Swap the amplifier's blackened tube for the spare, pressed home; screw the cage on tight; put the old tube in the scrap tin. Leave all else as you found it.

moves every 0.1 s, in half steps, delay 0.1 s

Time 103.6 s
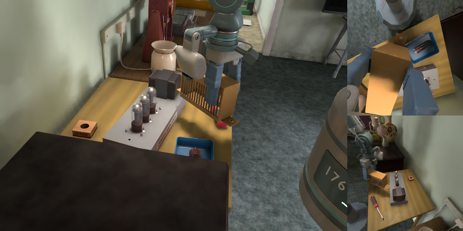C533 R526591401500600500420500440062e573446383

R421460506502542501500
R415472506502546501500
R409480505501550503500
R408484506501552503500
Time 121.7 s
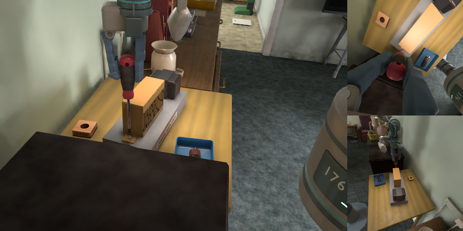C533 R481575392500600500600500509031e558455377

R502508498
R504508498
R504508498
R504508498
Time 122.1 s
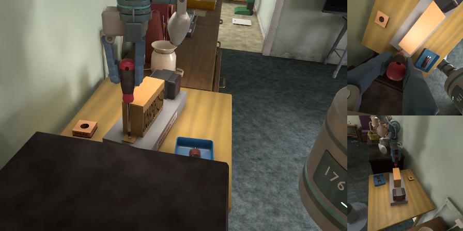C533 R481577392500600500600500509031e557456377

R502508500
R502496498
hold
hold
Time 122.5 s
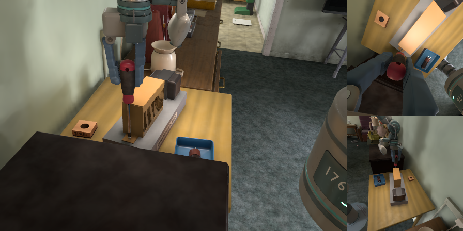C533 R481578392500600500600500509031e557457377

hold
hold
hold
R502498500
R502500500500502500500
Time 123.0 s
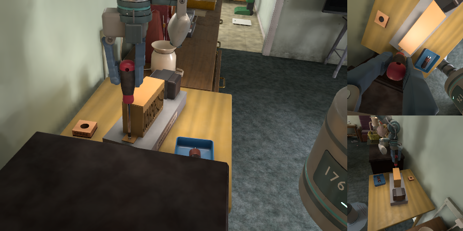C533 R481578392500600500600500509031e557457377

R504504498500518500500
R505506494500540500500
R502506488500574500500
R501506486502602500500
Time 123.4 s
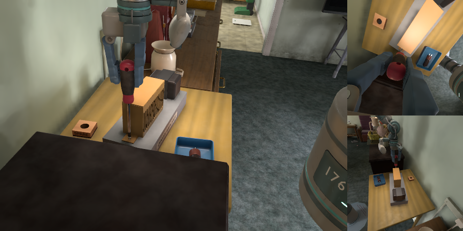C533 R481578391500600500600500496031e557457377

R499506484502616500500
R496506486500620500500
R492506489500620500500
R490506491500620500500
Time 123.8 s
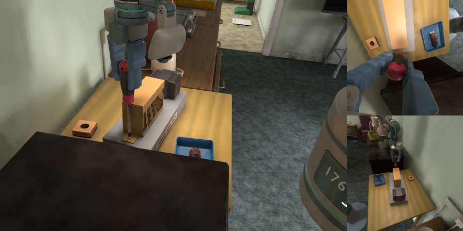C533 R480578388500600500567500426031e556457375

R490506494502620501500
R489506497501620502500
R488506501502620502500
R488506504502620500500
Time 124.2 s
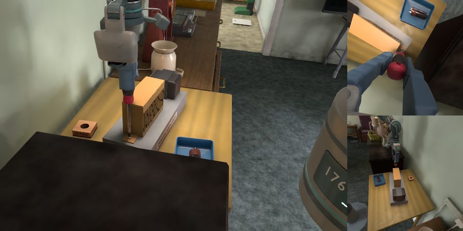C533 R477578387500600500486500401031e554459375

R489506506503620501500
R492506510501620502500
R494506511501620501500
R496506514502620501500
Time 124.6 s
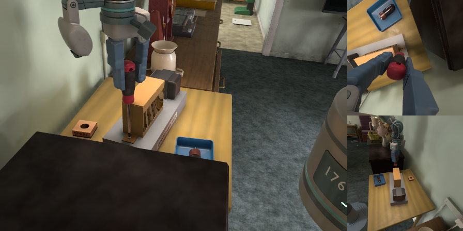C533 R474578388500600499415500447031e553461376

R499504515502620501500
R504504515502620500500
R508504515502620502500
R511504513503620501500
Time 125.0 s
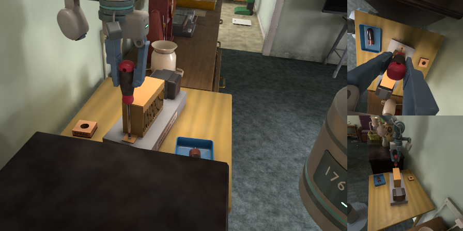C533 R473578391500600499405501531031e552462377

R513504511501620502500
R514504509500616500500
R513504506500596500500
R512504503500570500500
